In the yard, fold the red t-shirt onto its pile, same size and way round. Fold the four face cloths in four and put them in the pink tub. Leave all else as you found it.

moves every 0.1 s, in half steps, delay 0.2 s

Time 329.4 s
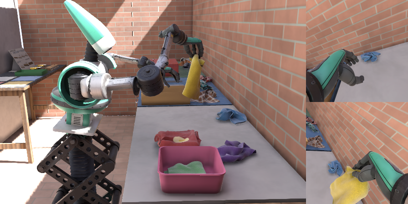C515 R552546632534590526571457556001t515536625i522552626m501552626r488544620l473549609e495556536 L527592700545586477412541477050t515486624i521420625m504420625r488420621l472418610e403550731

hold
hold
hold
L507494492494504501500t500494500i500506500m500506500r500505500l500504500
L517490485487508504500t500489500i500511500m500511500r500511500l500509500
L526486476481512507500t500490499i500504499m500502499r500506500l500506500
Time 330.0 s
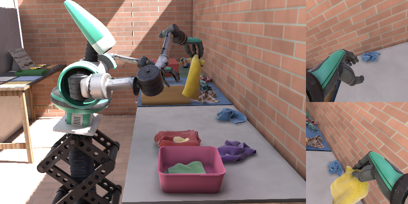C515 R552546632534590526571457556001t515536625i522552626m501552626r488544620l473549609e495556536 L527592700545586476411540477050t515486624i521421625m504421625r488420621l472418610e403550731

L533484471477514507500t500499500i500501500m500501500r500501500l500499499
L534482465473516509500t500498500i500503500m500503500r500503500l500502499
L535480463470518508500t501492499i500506500m500504500l500505500
L534480461470518508500t502477493i500513497m500507498
L532482460472518507500t500500501i500501500m500502500
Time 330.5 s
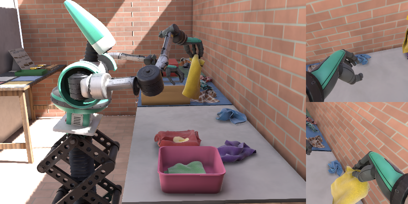C515 R552546632534590526571457556001t515536625i522552626m501552626r488544620l473549609e495556536 L534589692535582455406530481033t515477624i521429625m504429625r488429622l472425609e412552733

L528486457472518507500t500496500i500503500m500503500
L528488457470516508500t499512503i500495501m500499501
L526490456470516508500i500497501
L523490456472516507500
L522490454472516507500
